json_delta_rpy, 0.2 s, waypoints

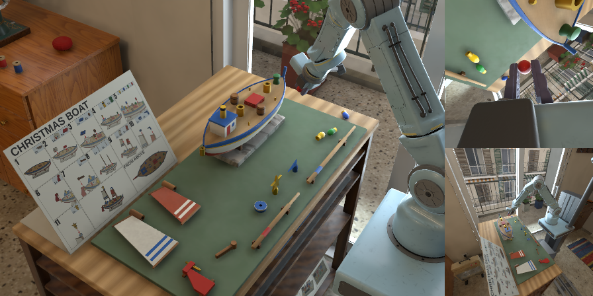R 531 -273 161, 39 -24 -89, 84 -30 46, 17. Base. Camera -31 942 1054, 44 -62 -65, -82 -57 0

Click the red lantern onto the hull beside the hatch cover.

{"arm": {"position": {"x": 18.9, "y": 7.1, "z": 7.8}, "rotation": {"roll": 9.1, "pitch": -2.4, "yaw": -2.0}, "grip": 0.12}, "base": {"forward": 0.0, "left": -0.1, "turn_left": 0.0}}
